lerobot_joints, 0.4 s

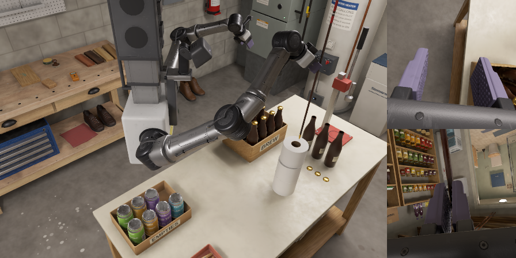R joints 124 14 -73 55 -101 86 -151, 646 -83 688, 75 19 -64, -24 97 0, 7. L joints -19 107 43 97 81 -89 -128, 480 575 472, 47 36 -81, 61 -79 0, 54. Torso joints 574. Base. Camera 242 -1130 1264, -3 76 -65, 100 4 -1
{"right_j1.pos": 124.4, "right_j2.pos": 13.8, "right_j3.pos": -72.8, "right_j4.pos": 54.9, "right_j5.pos": -101.3, "right_j6.pos": 85.7, "right_j7.pos": -150.7, "right_grip.pos": 7, "left_j1.pos": -18.9, "left_j2.pos": 107.4, "left_j3.pos": 42.9, "left_j4.pos": 96.5, "left_j5.pos": 80.8, "left_j6.pos": -88.6, "left_j7.pos": -128.0, "left_grip.pos": 57, "t1.pos": 573.9, "forward.pos": 0.0, "left.pos": 0.0, "turn_left.pos": 0.0}

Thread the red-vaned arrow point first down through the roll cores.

{"right_j1.pos": 122.2, "right_j2.pos": 16.9, "right_j3.pos": -73.3, "right_j4.pos": 63.1, "right_j5.pos": -102.1, "right_j6.pos": 85.1, "right_j7.pos": -145.8, "right_grip.pos": 8, "left_j1.pos": -18.9, "left_j2.pos": 107.4, "left_j3.pos": 42.9, "left_j4.pos": 96.5, "left_j5.pos": 80.8, "left_j6.pos": -88.6, "left_j7.pos": -128.0, "left_grip.pos": 57, "t1.pos": 573.9, "forward.pos": 0.0, "left.pos": 0.0, "turn_left.pos": 0.0}
